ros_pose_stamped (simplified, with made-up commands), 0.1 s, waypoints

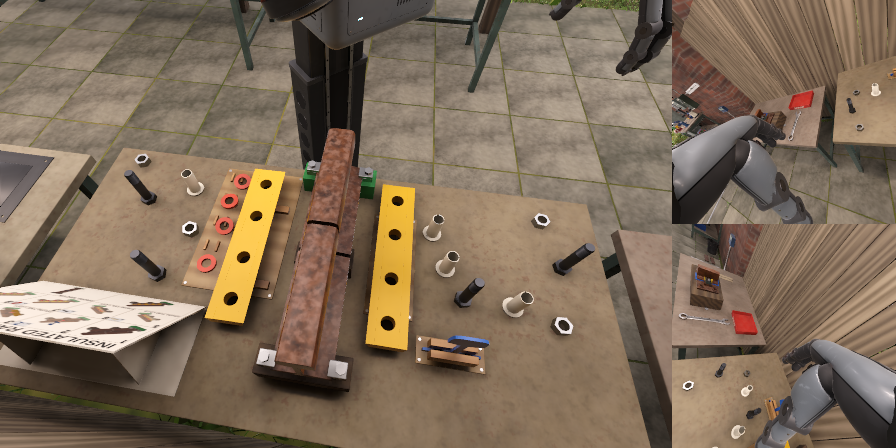R 506 19 549, 0 0 -100, 100 0 0, 96, tips 17 -13 122, 29 106 123, 6 107 125, -18 107 121. L 336 507 522, 0 0 -100, -100 0 0, 96, tips 17 13 122, 29 -106 123, 6 -107 125, -18 -107 121. Base. Camera 683 -496 795, -43 28 -86, 55 84 0
right_pose: {position: {x: 0.5063, y: 0.0194, z: 0.5489}, orientation: {x: -0.707, y: -0.707, z: 0.001, w: 0.000}}
right_gripper: {position: 0.0960}
right_thumb: {thumb_x: 0.0168, thumb_y: -0.0127, thumb_z: 0.1219}
right_index: {index_x: 0.0291, index_y: 0.1060, index_z: 0.1235}
right_middle: {middle_x: 0.0056, middle_y: 0.1070, middle_z: 0.1246}
right_ring: {ring_x: -0.0180, ring_y: 0.1068, ring_z: 0.1211}
left_pose: {position: {x: 0.3356, y: 0.5070, z: 0.5222}, orientation: {x: 0.707, y: -0.707, z: 0.000, w: 0.001}}
left_gripper: {position: 0.0960}
left_thumb: {thumb_x: 0.0169, thumb_y: 0.0127, thumb_z: 0.1219}
left_index: {index_x: 0.0291, index_y: -0.1060, index_z: 0.1235}
left_middle: {middle_x: 0.0056, middle_y: -0.1070, middle_z: 0.1246}
left_ring: {ring_x: -0.0180, ring_y: -0.1070, ring_z: 0.1210}
base: {forward: 0.0000, left: 0.0000, turn_left: 0.000}

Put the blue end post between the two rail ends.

right_pose: {position: {x: 0.5051, y: 0.0193, z: 0.5494}, orientation: {x: -0.707, y: -0.707, z: 0.000, w: 0.000}}
left_pose: {position: {x: 0.3339, y: 0.5064, z: 0.5227}, orientation: {x: 0.707, y: -0.707, z: 0.000, w: 0.000}}
base: {forward: 0.0001, left: 0.0000, turn_left: -0.189}
